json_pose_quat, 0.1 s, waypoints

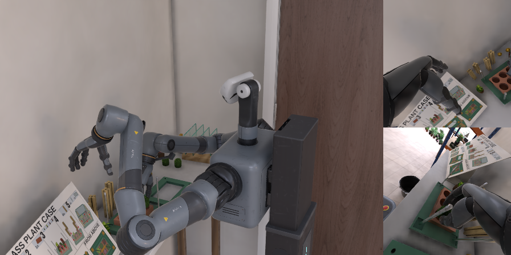R 443 54 80, 0 -1 -100, 0 100 -1, 26, tips 17 26 123, 26 69 125, 6 67 124, -14 43 57. L 449 300 332, 0 0 -100, -100 0 0, 96, tips 17 13 122, 29 -106 123, 6 -107 125, -18 -107 121. Camera -452 1290 1015, 44 -81 -39, -88 -47 -3
{"right": {"position": [0.443, 0.054, 0.080], "rotation": [0.000, 0.000, 1.000, -0.005], "gripper": 0.026, "thumb": [0.017, 0.026, 0.123], "index": [0.026, 0.069, 0.125], "middle": [0.006, 0.067, 0.124], "ring": [-0.014, 0.043, 0.057]}, "left": {"position": [0.449, 0.300, 0.332], "rotation": [0.000, -0.707, 0.707, -0.002], "gripper": 0.096, "thumb": [0.017, 0.013, 0.122], "index": [0.029, -0.106, 0.123], "middle": [0.006, -0.107, 0.125], "ring": [-0.018, -0.107, 0.121]}}

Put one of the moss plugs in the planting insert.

{"right": {"position": [0.444, 0.054, 0.068], "rotation": [0.001, 0.000, 1.000, -0.005], "gripper": 0.012, "thumb": [0.018, 0.033, 0.122], "index": [0.026, 0.064, 0.124], "middle": [0.006, 0.064, 0.123], "ring": [-0.013, 0.042, 0.058]}, "left": {"position": [0.450, 0.300, 0.332], "rotation": [0.000, -0.707, 0.707, 0.000]}}
